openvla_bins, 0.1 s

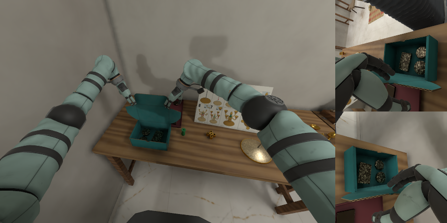R 36 -35 600, 6 47 88, -88 45 -18, 51, tips 13 8 105, 18 71 106, 4 72 105. L -212 -59 629, 5 47 88, -70 -61 37, 51, tips 13 -7 105, 18 -71 106, 4 -72 105. Base. Head 5 37. Camera 611, -1 -74 -67

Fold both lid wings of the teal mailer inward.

128 130 129 128 129 128 164 128 128 128 128 128 128 128 128 128 128 129 129 128 128 128 164 128 128 128 128 128 128 128 128 128 128 128 128 128 128
